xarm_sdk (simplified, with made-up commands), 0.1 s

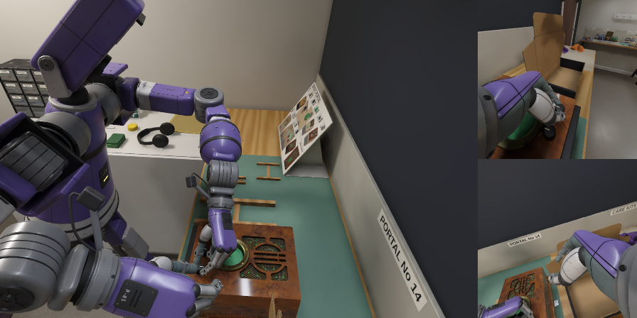R 420 -390 1254, 35 62 -71, 87 -50 -1, 17, tips 15 24 125, 15 69 126, 6 44 74, -10 40 66. L 380 -246 1058, -46 -37 -81, -63 78 0, 8, tips 15 -29 125, 15 -60 126, 7 -44 67, -10 -41 59. Base. Camera 483 -619 1641, -5 81 -58, 100 7 2
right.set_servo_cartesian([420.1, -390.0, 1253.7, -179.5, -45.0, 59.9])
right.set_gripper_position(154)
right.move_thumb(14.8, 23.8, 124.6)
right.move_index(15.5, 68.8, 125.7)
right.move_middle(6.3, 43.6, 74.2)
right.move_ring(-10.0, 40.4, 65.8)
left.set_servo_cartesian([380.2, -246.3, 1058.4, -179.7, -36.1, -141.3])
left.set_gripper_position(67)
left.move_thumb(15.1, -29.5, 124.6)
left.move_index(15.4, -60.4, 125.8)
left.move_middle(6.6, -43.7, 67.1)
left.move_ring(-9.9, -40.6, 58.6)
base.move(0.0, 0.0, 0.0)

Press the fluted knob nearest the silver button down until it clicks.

right.set_servo_cartesian([419.9, -390.1, 1253.9, -179.5, -45.0, 59.9])
right.set_gripper_position(155)
right.move_thumb(15.2, 23.8, 124.7)
right.move_index(15.3, 69.0, 125.7)
right.move_ring(-10.0, 40.4, 65.9)
left.set_servo_cartesian([379.4, -246.1, 1058.4, -179.7, -36.1, -137.3])
left.set_gripper_position(0)
left.move_thumb(16.2, -43.5, 120.5)
left.move_index(17.7, -46.8, 121.4)
left.move_middle(6.6, -43.6, 65.4)
left.move_ring(-9.9, -41.3, 57.2)
base.move(0.0, 0.1, 0.0)
